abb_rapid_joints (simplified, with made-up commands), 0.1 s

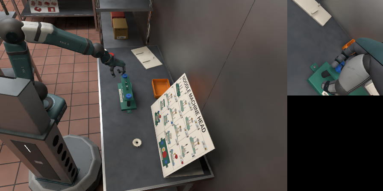R joints 58 -2 124 21 0, 315 -381 105, 0 0 -100, 53 -85 0, 22, tips 15 20 124, 16 70 125, 6 44 74. Torso joints 505. Base. Camera -544 -611 883, 68 5 -73, 15 -99 7
MoveAbsJ [58.1,-2.1,124.1,21.0,-0.1], v10, fine, tool0;
g_MoveTo 22.3;
Set_thumb [14.9,19.5,124.2];
Set_index [16.4,70.2,125.1];
Set_middle [6.1,43.5,73.9];
Set_torso [504.8];
Set_base [0.0,0.0,0.0];

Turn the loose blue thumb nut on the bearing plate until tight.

MoveAbsJ [57.7,0.3,121.3,21.3,-0.2], v150, fine, tool0;
g_MoveTo 26.7;
Set_thumb [15.0,19.4,124.2];
Set_index [15.4,79.2,126.1];
Set_middle [6.5,43.7,73.5];
